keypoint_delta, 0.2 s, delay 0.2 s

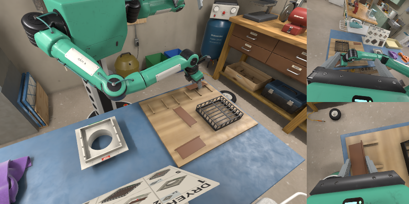R 260 538 692, 42 89 18, 45 -3 -89, 47. L 163 156 795, 6 51 -86, -96 -21 -19, 110. Camera 1430, 1 71 71, 100 -1 0

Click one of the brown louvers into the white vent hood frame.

R496459498504500490496501508 L500500500499500500499499500
